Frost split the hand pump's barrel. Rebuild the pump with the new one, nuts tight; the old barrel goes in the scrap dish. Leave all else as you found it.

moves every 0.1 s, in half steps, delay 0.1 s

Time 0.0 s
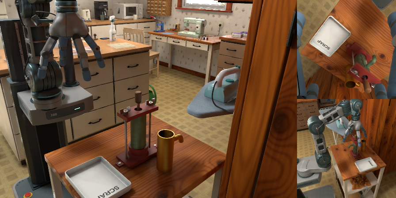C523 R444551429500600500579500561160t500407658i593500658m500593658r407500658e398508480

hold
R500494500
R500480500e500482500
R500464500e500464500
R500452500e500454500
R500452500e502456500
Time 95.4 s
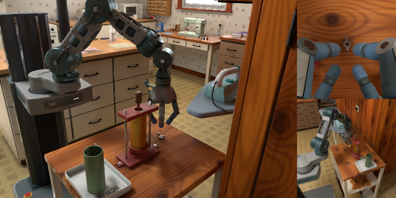C523 R515619472500600500600500492035t500473657i528500657m500527657r473500657e458512485

R500558500500512500500
R500558500500510500500
R500548500
R500536502
R500522502
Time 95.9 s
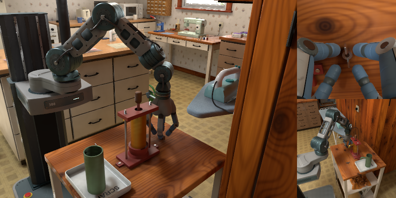C523 R516633472499600500599501483035t500473657i528500657m500527657r473500657e464518484

R500512500
hold
hold
Rt500505500i496500500m500495500r505500500
hold
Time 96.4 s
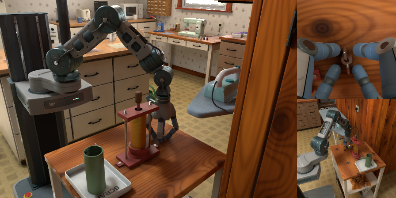C523 R516636472500600500599500483035t500473657i528500657m500527657r473500657e466520484

Rt500505500i496500500r505500500
Rt500505500i495500500m500495500r505500500
Rt500505500m500495500r505500500
Rt500505500i495500500m500495500r505500500
Rt500505500i495500500m500495500r505500500
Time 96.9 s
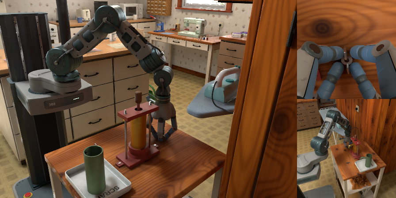C523 R516636472500600500599500483019t500481658i521500657m500520657r481500658e466520484

Rt500505500i495500500m500495500r505500500
Rt500500499i495500500m500500499r501500500
Rt500504498i497500498m500495497r505500497
Rt500508496i490500495m500488494r512500494
Rt500513494i484500491m500481491r518500490
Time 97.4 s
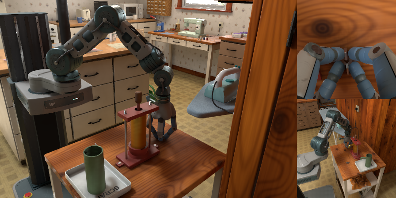C523 R516636472500600500599500483016t500484658i518500658m500518657r483500658e466520484

Ri483500491m500480490r519500490
Rt500512494i483500491r518500490
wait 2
R498490500
R498478500
R500462500
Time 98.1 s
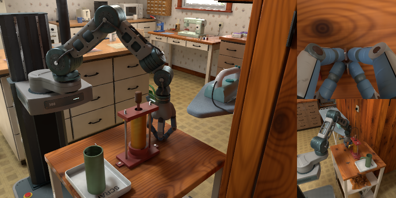C523 R516635472500600500599500483013t500485657i516500657m500517657r485500657e465520484

R500446500500498500500
R500428500500496500500
R498414500500492500500
R498404496500490500500
R496398490500488502500
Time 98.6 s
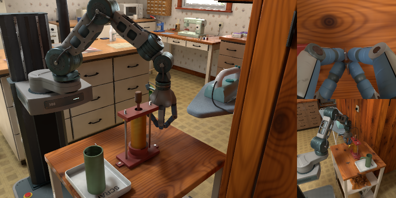C523 R516620472500600500599500486013t500485657i516500657m500517657r485500657e458512485

R492396482500488502500
R488396472500488500500
R484402460500488500500
R480408452502488502500
R478416448502488502500
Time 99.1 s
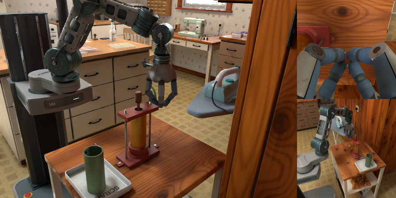C523 R513593466501600500600499497013t500485657i516500657m500517657r485500657e447504485

R476424444500490502500
R476442444500492500500
R478464448
R482490458
R488506470
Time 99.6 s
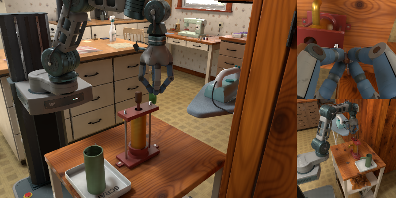C523 R507576452500600500600500505013t500485657i516500657m500517657r485500657e441502480

R494512484
R498510492
hold
hold
hold
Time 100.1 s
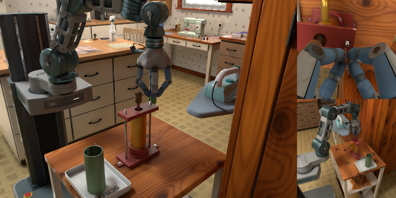C523 R505577448500600500600500505013t500485657i516500657m500517657r485500657e440503478

R498500502
R494504506
R492506508
R492506506
R494506504
R494508506
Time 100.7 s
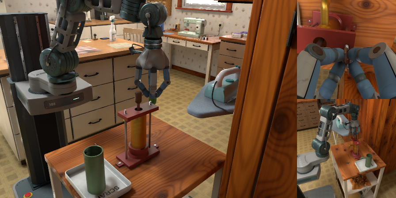C523 R504579449500600500600500505013t500485657i516500657m500517657r485500657e439502479

R494508506
R494510504
R498512500
R500512500
R500512502
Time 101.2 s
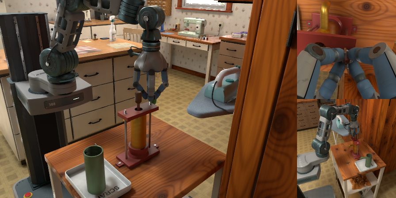C523 R503581450500600500600500505013t500485657i516500657m500517657r485500657e438502479

R500510502
R500510500
R500512500
R498512500
R500508500
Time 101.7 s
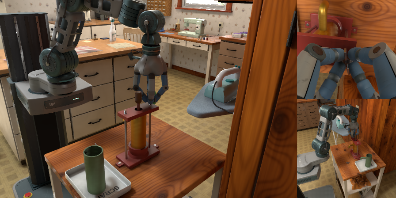C523 R503584450500600500600500505013t500485657i516500657m500517657r485500657e439502479

R500504500
Rt500511494i483501490r517501490
hold
R500502500
Ri484501491m499481490r517501491
Rt500508496i488501493m499486492r513501493
Rt500503499i496500498m500495498r505500498
R500500500t500499500i501500500m500501500r499500500
R500498500t500497500i503500500m500503500r497500500
R500494500t500495500i505500500m500505500r495500500
R500486500t500488500i511500500m500511500r489500500
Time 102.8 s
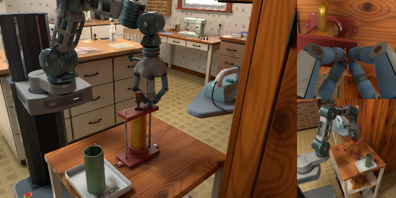C523 R503585450500600500600500505017t500483657i518500657m500519658r482500658e439502479

R500476500t500490500i508500501r491500500
R500462500t500494500m500505500
R498450502
R488446510
R476450520m500499500
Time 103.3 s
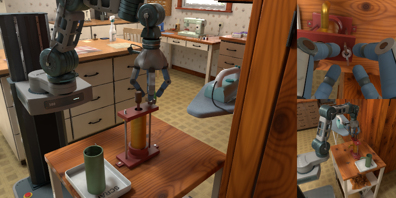C523 R503577451500600500600500505037t500472657i527500658m500528658r473500657e437501479

R458466538500502500500
R442486550500504502500
R428510546500504502500
R420530530500506500500
R416550506500506500500
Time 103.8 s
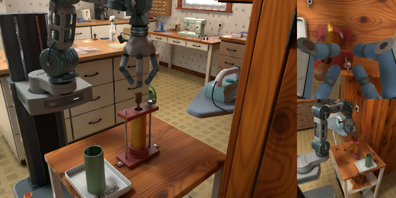C523 R491571460500600500600500503036t500472657i527500658m500528658r472500657e424496486

R418562488502506502500
R422570476502504502500
R426574470500504500500
R426574468500506500500
R428574466500506500500
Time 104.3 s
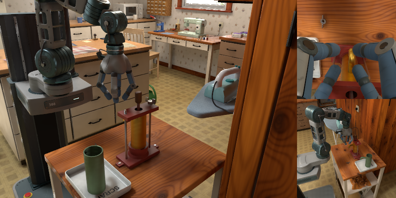C523 R470587458500600500600500498036t500472657i527500658m500528658r472500657e410495487

R434578468500506502500
R442578474500506502500
R458574482
R472566486
R484554492
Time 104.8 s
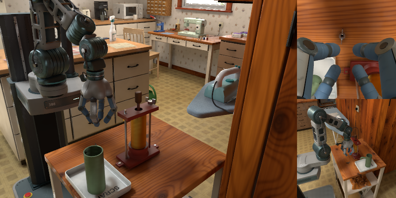C523 R454608450500600500600500493036t500472657i527500658m500528658r472500657e409495481

R492540496
R496524500
R498512500
hold
hold
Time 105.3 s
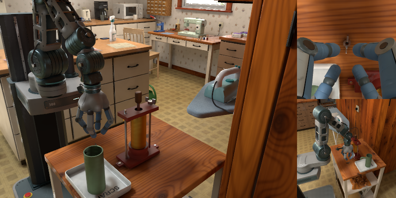C523 R452617449500600500600500493036t500472657i527500658m500528658r472500657e414496476

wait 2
R500510500500504500500
R500522500500512500500
R500536500500522500500
R500546500500530498500
R500552502500530498500
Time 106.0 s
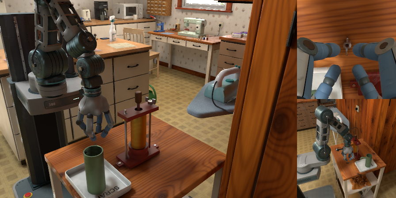C523 R452621449500600500599501485036t500472657i527500658m500528658r472500657e418497474

R500554502500524500500
R500548500500514500500
R500538500
R498524500
R500512500
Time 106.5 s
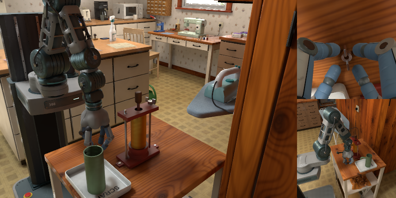C523 R452634449500600501595500468036t500472657i527500658m500528658r472500657e429503466

hold
hold
R500500500t500505500i494500500m500494500r505500500
hold
Rt500505500i494500500m500494500r505500500
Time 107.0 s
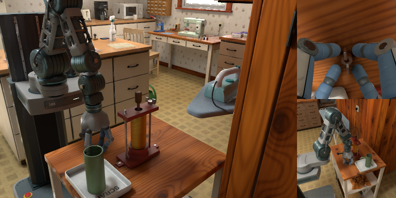C523 R452636449500600500595500468031t500475657i525500658m500525658r474500657e430503465

Rt500505500i494500500m500494500r505500500
Rt500505500i494500500m500494500r505500500
Rt500505500i494500500m500494500r505500500
Rt500505500i494500500m500494500r505500500
Rt500501500i499500499m500499499r505500500
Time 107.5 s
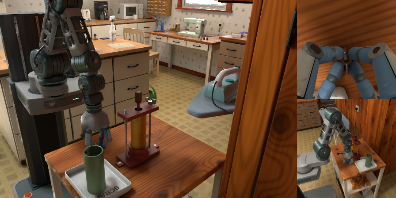C523 R452636449500600500595500468017t500482658i517500658m500517658r481500658e430504465

Rt500503498i495500497m500495497r504500498
Rt500507496i488500493m500487493r510500494
Rt500512494i481500490m500481490r516500491
Rt500512494i480500489m500480489r517500490
Ri481500490m500481490
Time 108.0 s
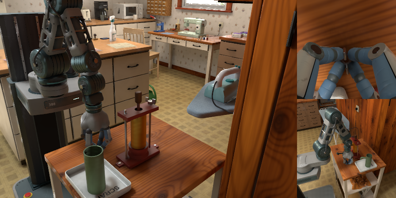C523 R452636449500600500595500468014t500483657i516500657m500516657r483500657e430504465

Rm500482490r516500491
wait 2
R500490500
R500476500
R500456500
R498440500500496500500
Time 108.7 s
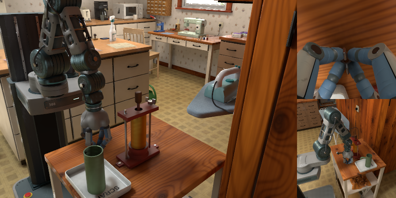C523 R452634449500600500595500468013t500483657i516500657m500516657r484500657e429502467

R500420500500490500500
R502406498500486502500
R508394494500482502500
R518390490500480500500
R530394482500480500500
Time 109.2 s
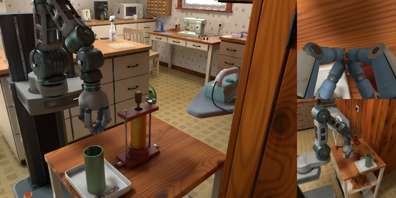C523 R453612449500600500597500477013t500483657i516500657m500516657r484500657e412496479

R544400474500480502500
R558408466502480502500
R566414460502480500500
R572422456500480500500
R574432454500482500500
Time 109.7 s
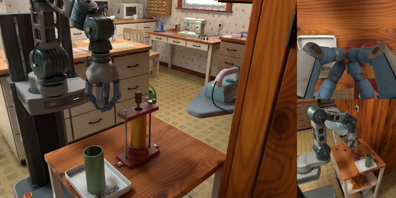C523 R464586442500600500600500494013t500483657i516500657m500516657r484500657e409495481

R574452456500486500500
R568472460500492500500
R554492468
R538508476
R522512486
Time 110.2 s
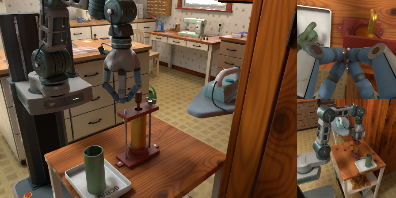C523 R481575432499600501600500505013t500483657i516500657m500516657r484500657e424499473

R508510494
hold
hold
R500500500m501482490
Rm501482490
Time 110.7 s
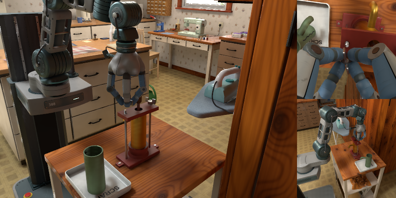C523 R484577430500600500600500505013t500483657i516500657m500516657r484500657e426500471

Rm501482490
R498500502m501482490
R496504504m501482490
R494506506m502482490
R494506506m502482490
R494508506m502482490
R494508506500498500500m502482490
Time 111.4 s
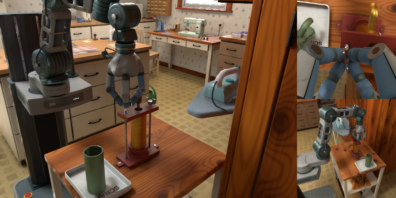C523 R483579431500600500600500505013t500483657i516500657m500516657r484500657e425499472

R494510506m502482490
R496510504m502482490
R498510502m502482490
R500510500m502482490
R500512500m502482490
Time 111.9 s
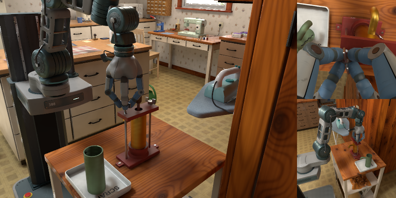C523 R482581432500600500600500505013t500483657i516500657m500516657r484500657e425499472

R500512500m502482490
R500512500m502482490
R498512500m502482490
R500510500m502482490
R500508500m502482490
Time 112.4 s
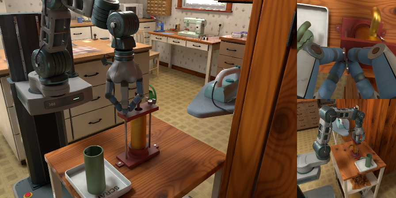C523 R482584432500600500600500505013t500483657i516500657m500516657r484500657e425499472

Rm502482490
R500502500m502482490r515499492
Rm502482490
Rm502482490
Rm502482490
Rt500508496i487500494m502488494r510500495
R500500500t500502499i497500499m500497499r502500499
R500498500t500498500i502500500m500502500r498500500
R500498500t500496500i503500500m500504500r497500500
R500494500t500493500i508500500m500508500r494500500
R500486500t500490500i512500499m500511499r490500500
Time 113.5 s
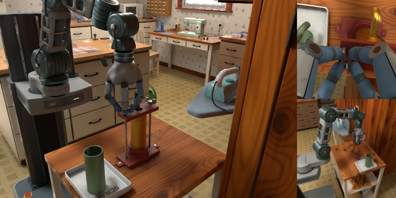C523 R482585432500600500600500505019t500480657i518500658m500519658r481500657e425499472

R500474500t500493500i509500499m500508499r492500500
R500462500i504500500m500504500
R500452500500494500500
R502450502500482500500
R504452504500470500500
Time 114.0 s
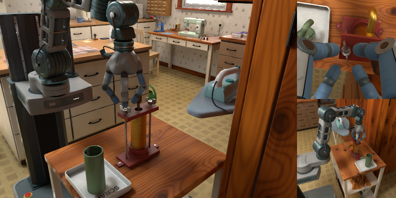C523 R482576432500600500600500509036t500472657i528500658m500527657r473500657e424499473

R506456506500466500500r500500501
R508460508500464500500t500491501i509500500m500509500r491500501
R514464516500464500500t500479501i521500500m500521500r479500501
R518476520500464502500t500473500i528500500m500528500r472500500
R518498520500466502500
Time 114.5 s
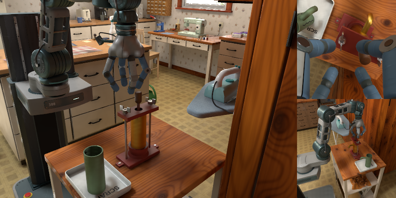C523 R484565435500600500592500539062t500458658i539500658m500540658r460500658e423498474

R516520518500466500500r488500499
R510536512500466500500
R506544506500470500500
R504554502500480500500
R502558502500490498500
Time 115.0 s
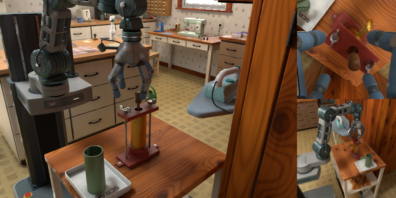C523 R488573438500600500577500564094t500443657i556500658m500556658r444500657e425499474

R500554502
R498542500
R500526500
R500514502500500500500
R496506512
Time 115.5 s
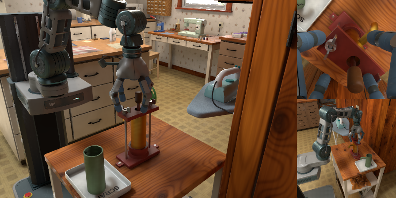C523 R488584438500600500575500566094t500443657i556500658m500556658r444500657e427500473

R496502522
R504500536
R518500542
R532502536
R542500520m500504500
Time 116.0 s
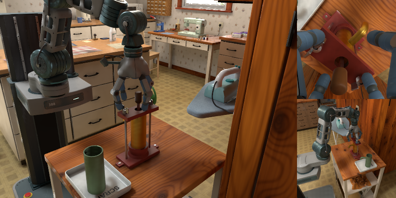C523 R489584445500600500576500565093t500441657i556500658m500553657r444500657e426499475

R544500496t500503500m500505500
R536500474t500504500m500506500
R522500456
R506500448t500503500m500504500
R484502448
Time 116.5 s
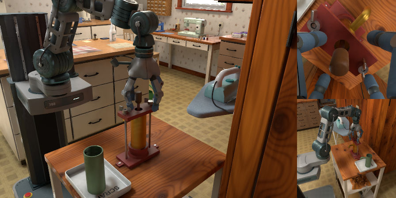C523 R497584442500600500575500566094t500446657i556500658m500560657r444500657e434502473

R468502460t500498500m500499500
R456500480t500496500m500496500
R454500502t500495500m500493500
R462500526t500495500m500491500
R474502546m500490500
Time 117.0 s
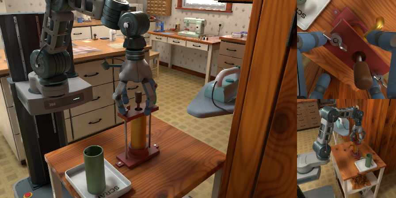C523 R489584436501600500576500565097t500445657i556500658m500561657r444500657e429501471

R496500552t500497500
R510500548
R512500530t500501501m500502501
R508500514t500503501m500505501
Rm500506501
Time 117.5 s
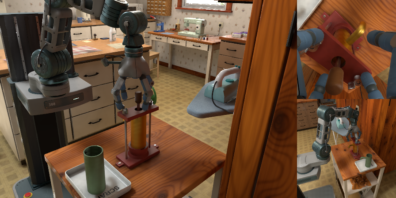C523 R489584446500600500576500565092t500439658i556500658m500551657r444500657e426499476

R502500502t500505500m500507500
Rm500507500
Rt500505500m500507500
R504500502t500504499m500507500
R512500504t500504499
